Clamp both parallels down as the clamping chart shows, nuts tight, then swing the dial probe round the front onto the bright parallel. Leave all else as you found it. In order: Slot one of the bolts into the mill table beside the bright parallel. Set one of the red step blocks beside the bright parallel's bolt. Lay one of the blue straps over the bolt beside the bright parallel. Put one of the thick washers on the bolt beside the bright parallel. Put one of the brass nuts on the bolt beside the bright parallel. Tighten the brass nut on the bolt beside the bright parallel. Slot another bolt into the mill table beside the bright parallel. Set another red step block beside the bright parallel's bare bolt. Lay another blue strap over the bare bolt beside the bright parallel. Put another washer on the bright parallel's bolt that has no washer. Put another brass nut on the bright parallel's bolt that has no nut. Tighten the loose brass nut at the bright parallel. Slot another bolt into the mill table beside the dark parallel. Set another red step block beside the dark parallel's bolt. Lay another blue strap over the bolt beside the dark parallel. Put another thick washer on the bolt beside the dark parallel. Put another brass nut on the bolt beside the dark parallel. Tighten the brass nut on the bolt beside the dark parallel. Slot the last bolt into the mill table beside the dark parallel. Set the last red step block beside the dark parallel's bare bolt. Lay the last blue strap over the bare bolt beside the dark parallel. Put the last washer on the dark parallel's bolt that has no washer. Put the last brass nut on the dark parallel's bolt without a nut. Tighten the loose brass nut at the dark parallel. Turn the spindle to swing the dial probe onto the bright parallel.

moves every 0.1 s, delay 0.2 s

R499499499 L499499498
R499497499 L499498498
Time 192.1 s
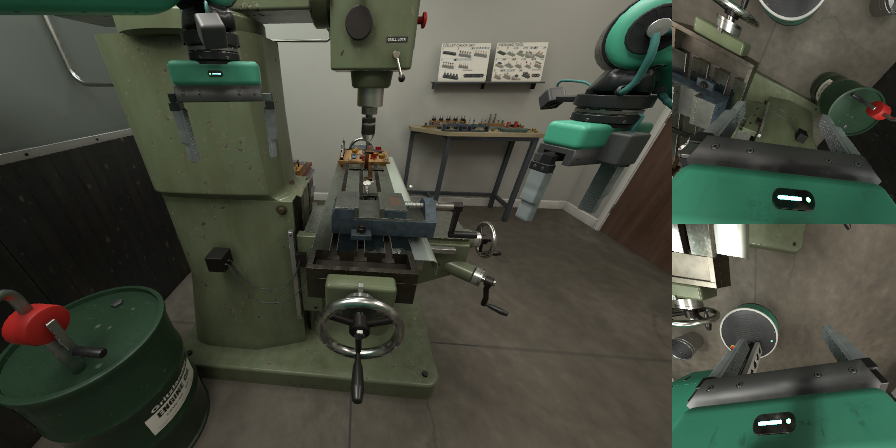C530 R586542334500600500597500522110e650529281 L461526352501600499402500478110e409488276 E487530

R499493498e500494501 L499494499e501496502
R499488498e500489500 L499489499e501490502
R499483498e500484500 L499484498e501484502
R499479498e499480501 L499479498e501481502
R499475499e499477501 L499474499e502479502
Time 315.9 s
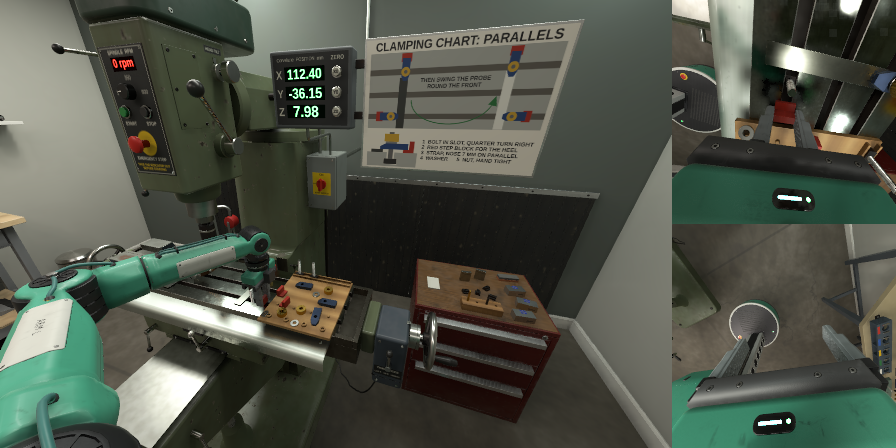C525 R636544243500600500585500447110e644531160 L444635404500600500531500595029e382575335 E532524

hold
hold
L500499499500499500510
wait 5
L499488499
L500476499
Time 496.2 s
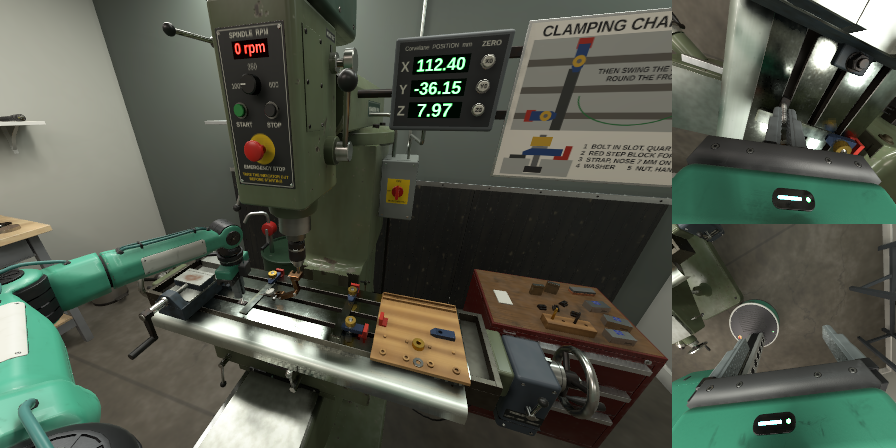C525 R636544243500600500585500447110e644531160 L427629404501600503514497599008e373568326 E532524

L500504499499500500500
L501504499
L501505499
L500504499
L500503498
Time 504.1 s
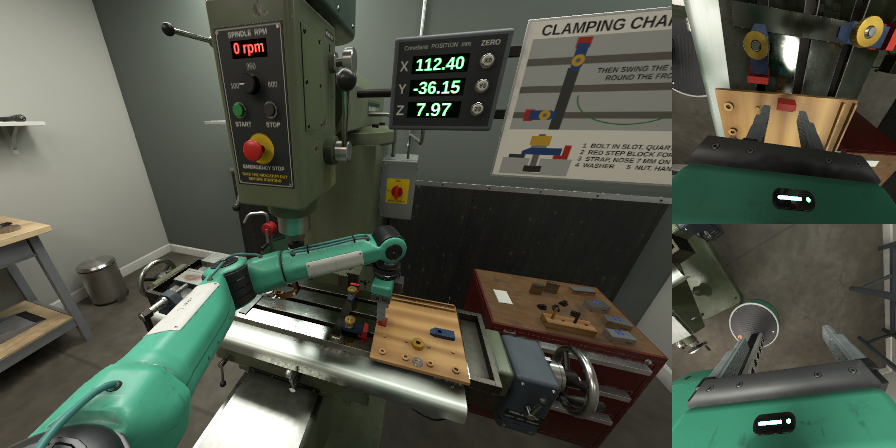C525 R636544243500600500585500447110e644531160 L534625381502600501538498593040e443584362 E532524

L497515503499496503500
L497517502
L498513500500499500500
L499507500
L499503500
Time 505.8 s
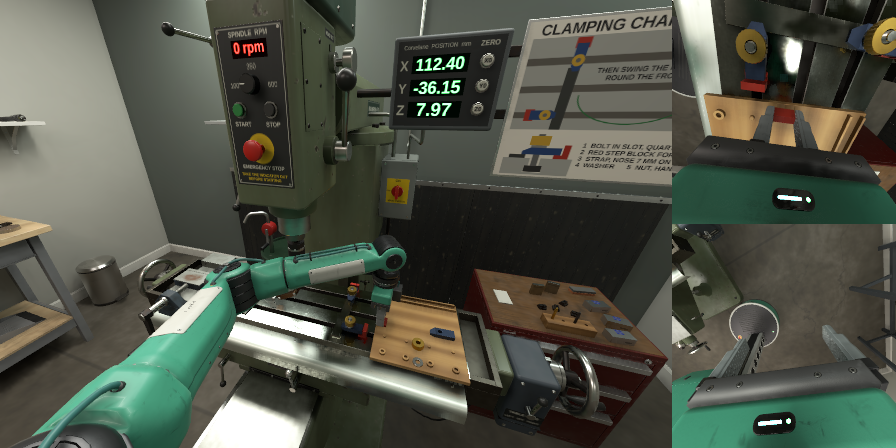C525 R636544243500600500585500447110e644531160 L534631382499600500534500594029e444587361 E532524

L467492482
L457496476e458497493
L449498472499499500500e450497489
L444499471e446495485
L439500474
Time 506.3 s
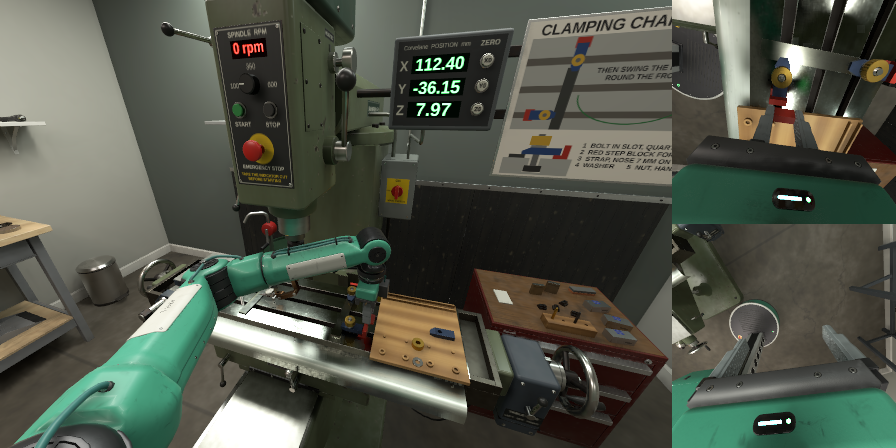C525 R636544243500600500585500447110e644531160 L521624375500600501534499594029e430584360 E532524

L437499480
L436499489
L435499496500499500500
L435499504
L435498510
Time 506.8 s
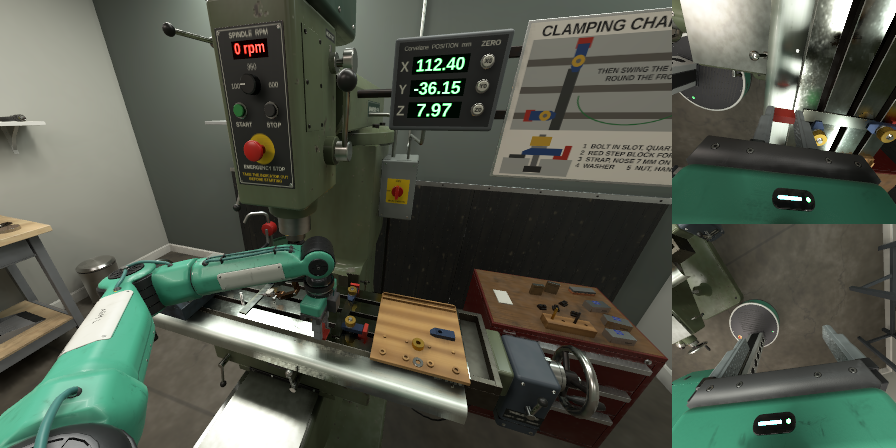C524 R636544243500600500585500447110e644531160 L489623363500600500533500594029e398580348 E532524

L437499515
L437499518500499501500
L437499519
L438499519
L439498519
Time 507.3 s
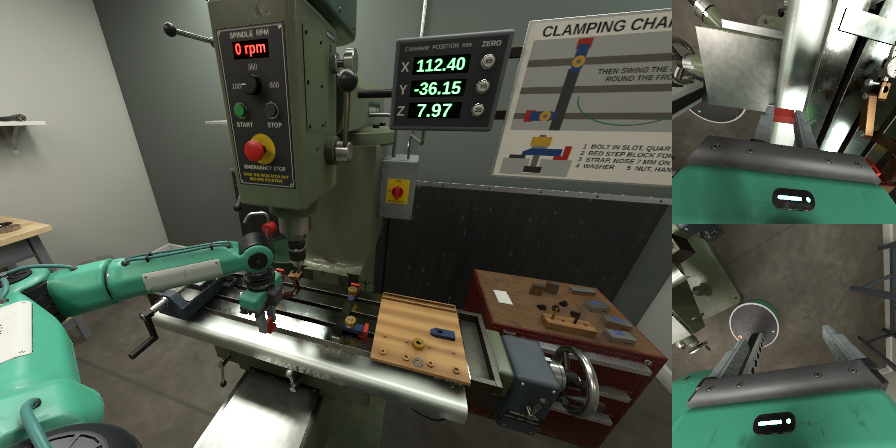C524 R636544243500600500585500447110e644531161 L455623369501600500532500595029e373568326 E532524

L440498521500499500500
L445498525e491494484
L453499530
L470499536
L487500539
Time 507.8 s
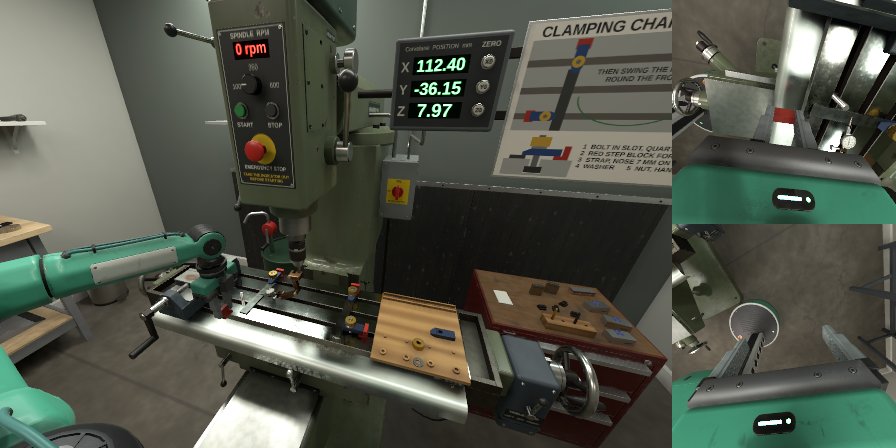C524 R636544244500600500585500447110e645531161 L420623383501600500531500595029e363559310 E532524

L503499540
L511500538
L511508528
L508515517
L505517507
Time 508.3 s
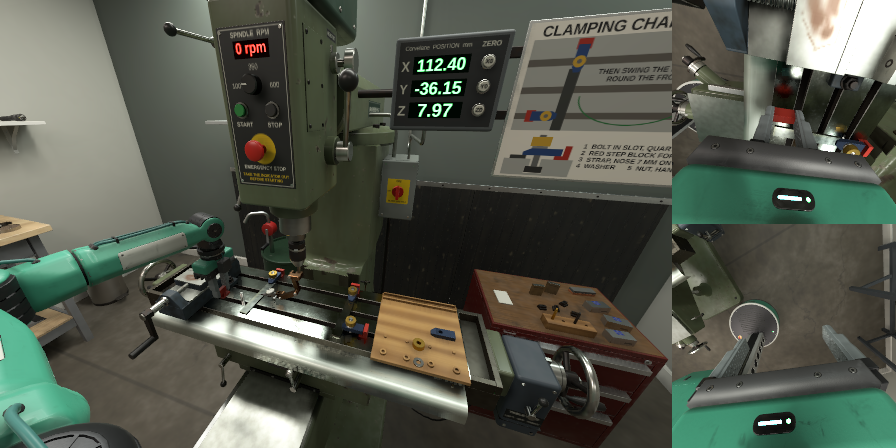C525 R636544244500600500585500447110e644531161 L416623402501600499531500595029e370565321 E532524

L502515501
L501509499500499500500
L501503499
L501500499500500500500
hold
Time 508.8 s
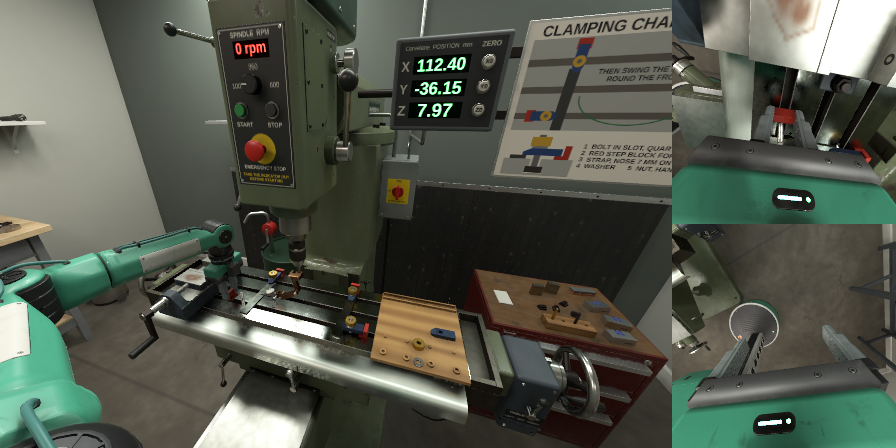C524 R636543243500600500585500447110e645531161 L418631407500600500531500595029e373568326 E532524

hold
hold
hold
L501498498
hold
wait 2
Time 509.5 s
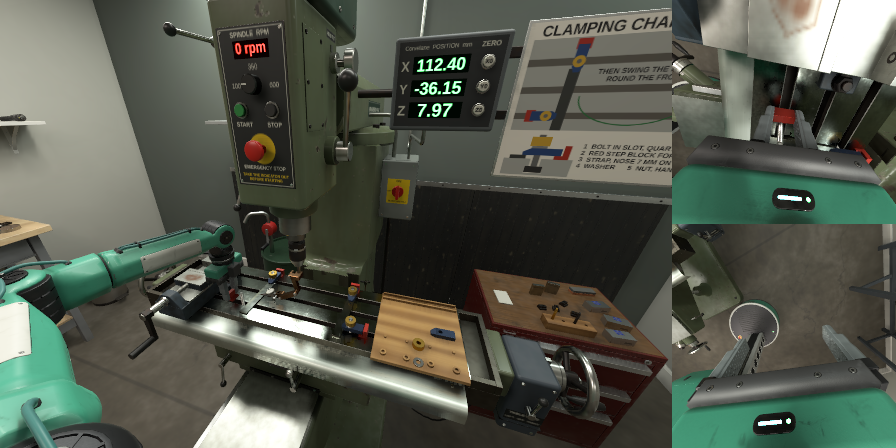C525 R636544243500600500585500447110e644531160 L418632407500600500531500595029e373568326 E532524

L499502499500501500500
L498506500500502500500
L498507500500502500500
L498505500
hold
L500499499
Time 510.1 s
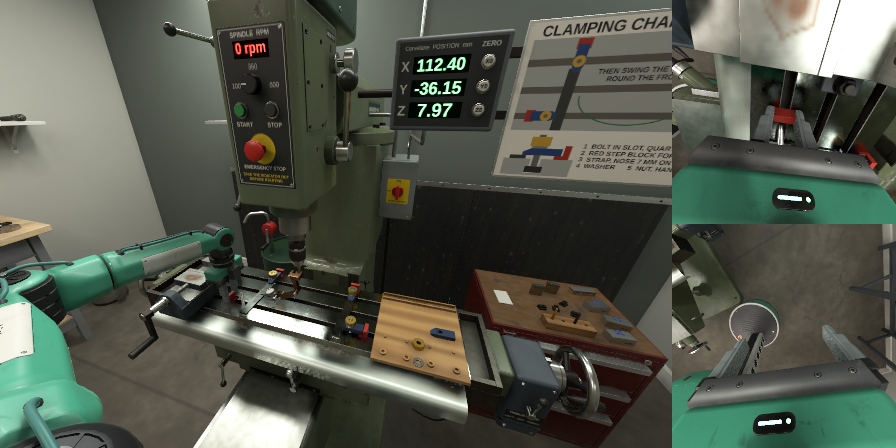C525 R636544243500600500585500447110e644531160 L418634407500600499533500594029e373569326 E532524

hold
hold
L500499499501500500510
hold
hold
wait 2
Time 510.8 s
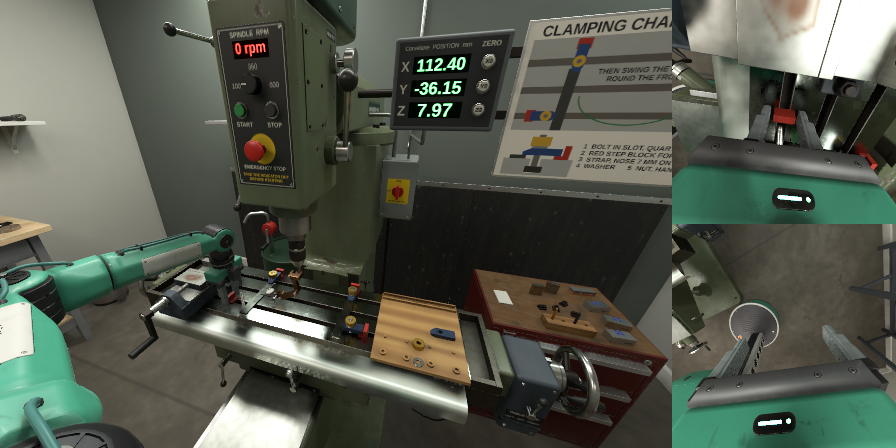C524 R636544243500600500585500447110e644531161 L417635408500600500533500594039e373569326 E532524

hold
L500487499
L499476498
L498472495
L497476489
L494485478
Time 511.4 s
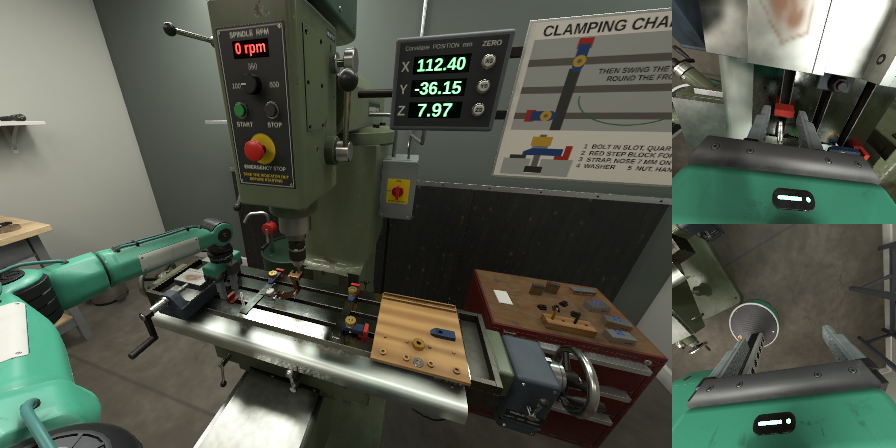C525 R636544243500600500585500447110e644531160 L417627407500600500533500594039e372568325 E532524

L490494467
L492498459
L500499457
L517500459
L535500463499499500500
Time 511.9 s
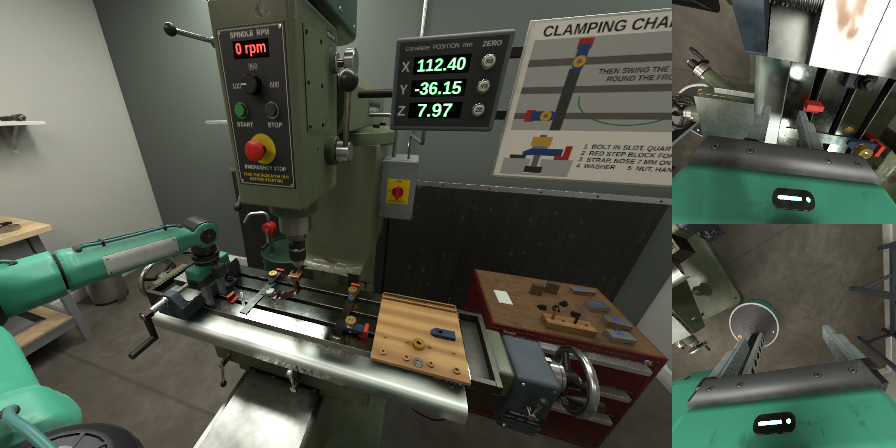C524 R636543243500600500585500447110e645531161 L414623392500600501533499594039e366561315 E532524

L549500470
L557501476
L561501478
L562500479
L561500479
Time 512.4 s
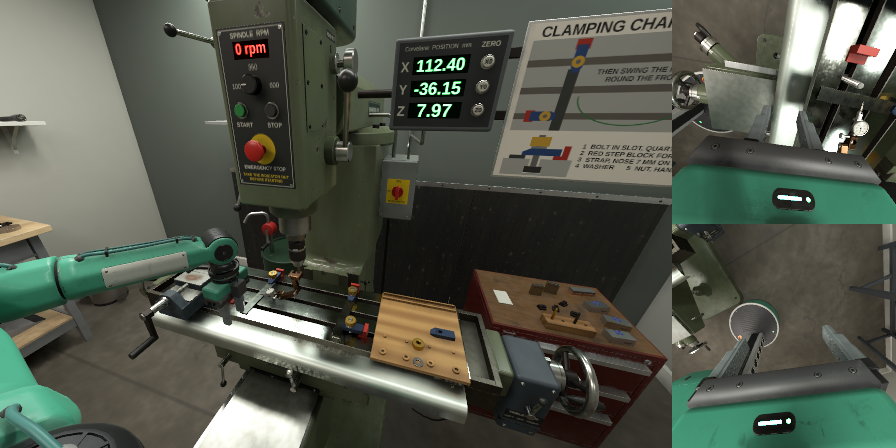C524 R636544244500600500585500447110e644531161 L437624375500600500532500595039e365560314 E532524

L561500479e531522539
L562500480500499500500
L562500482500499500497
L563501485
L563500489
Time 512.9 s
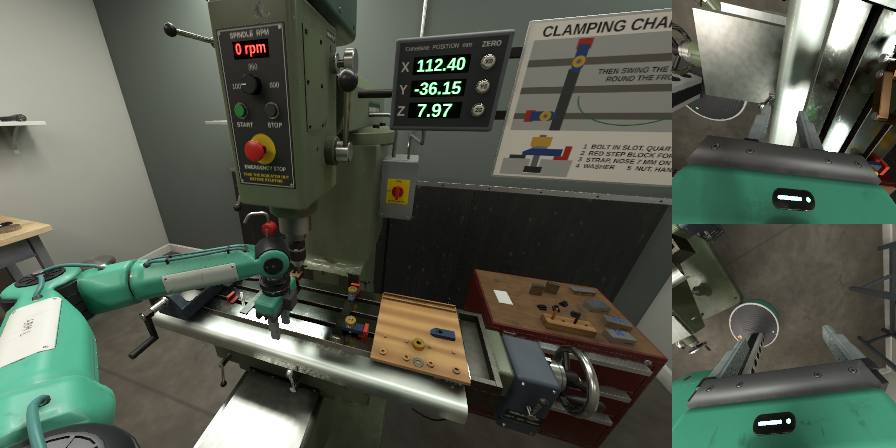C524 R636544244500600500585500447110e644531161 L471625365499600500531500595038e380572334 E532524

L564500492
L564501495e562514531
L563500499500499499500
L563500503
L563501506
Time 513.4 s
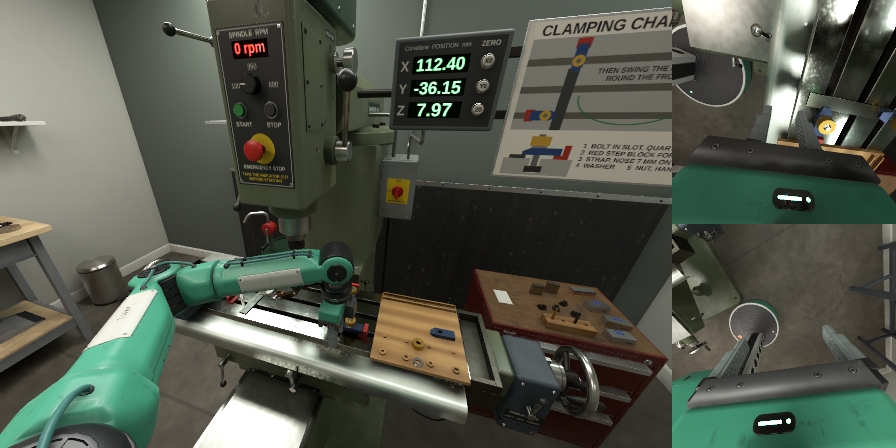C525 R636544243500600500585500447110e644531160 L505625360499600499531501595036e411583354 E532524

L563501508
L562500509
L561500509
L559500509
L555501508
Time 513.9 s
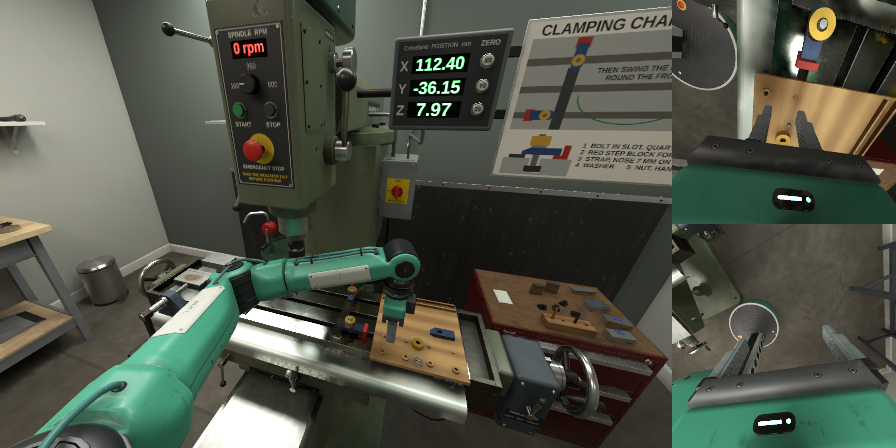C525 R636544243500600500585500447110e644531160 L540626365499600499530501595036e446587362 E532524

L547501507501499499500
L538500506
L526500505
L517499504
L508499503
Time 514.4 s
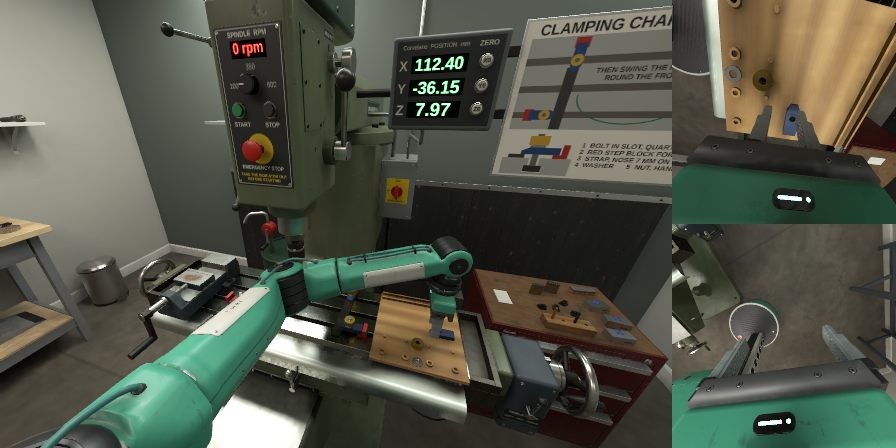C525 R636544243500600500585500447110e643531160 L566627368499600499529501596036e474586359 E532524

L503499501
L500500500500500500500
hold
L498499500
hold
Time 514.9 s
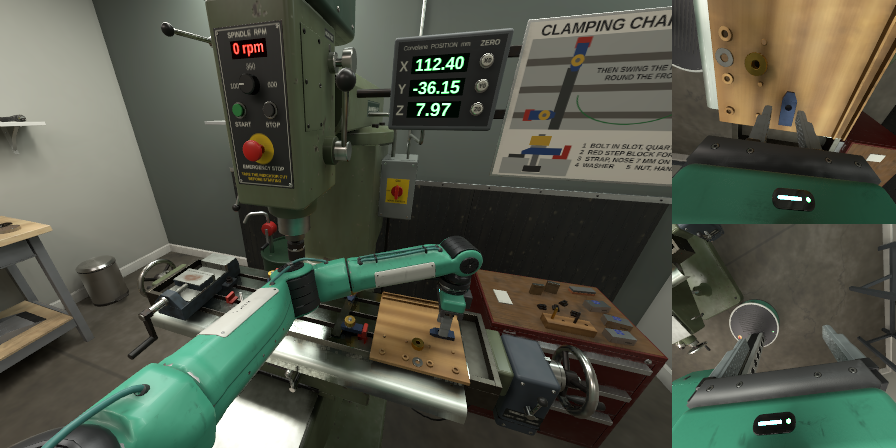C525 R636544243500600500585500447110e644531160 L571627369499600500529500596036e479585358 E532524

hold
hold
L498499500
L497500500
hold
L498499500
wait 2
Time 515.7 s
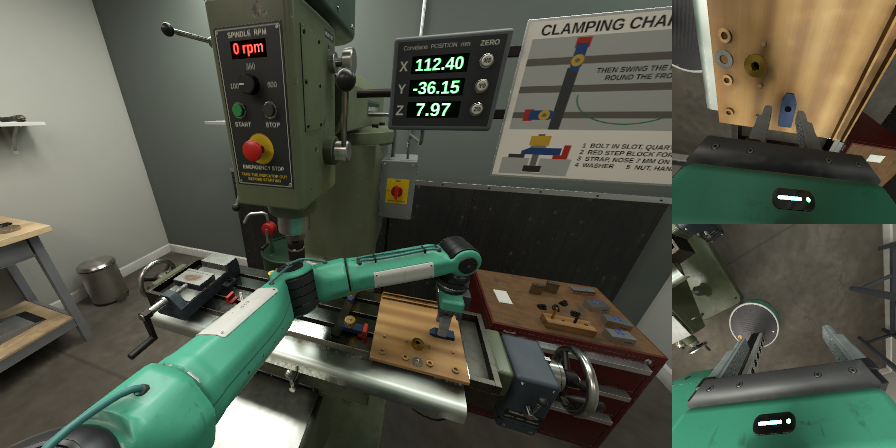C525 R636544243500600500585500447110e644531160 L570627369500600500529500596036e479585358 E532524

L499508502500499499500e501500500
L500516504
L500517503500499500500
L499513501
L499507500
L498503500
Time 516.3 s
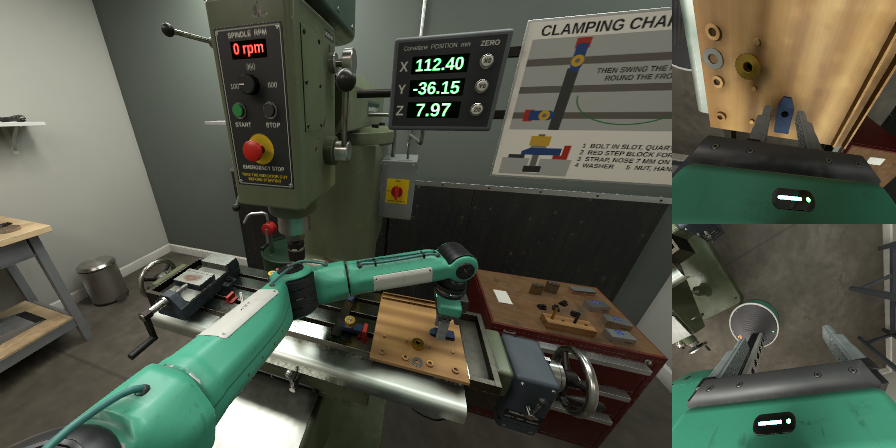C525 R636544243500600500585500447110e644531160 L571632371500600500528500596036e479587358 E532524

hold
hold
L499499499500500499464
hold
hold
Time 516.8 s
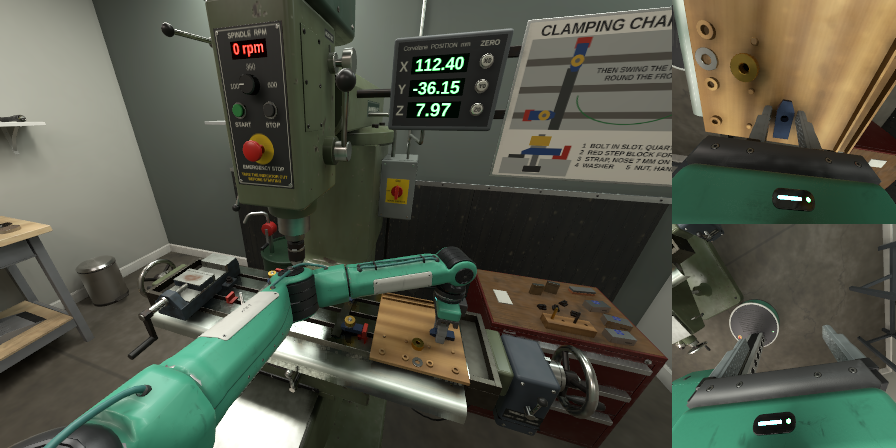C525 R636544243500600500585500447110e644531160 L570635371500600500528500596034e479588358 E532524

hold
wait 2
L499488500
L497477499501499500500
L488477497501498500500
L477484496500495500500
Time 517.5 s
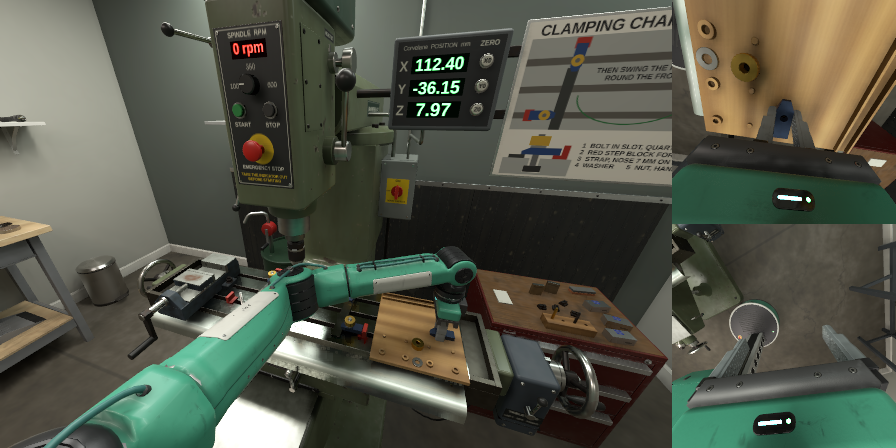C525 R636544243500600500585500447110e644531160 L570633371500600500528500596024e479587358 E532524

L462491495500485500500
L450496492499475500500
L441498490499469500500
L436499490499466500500e441506502
L434499489500465500500
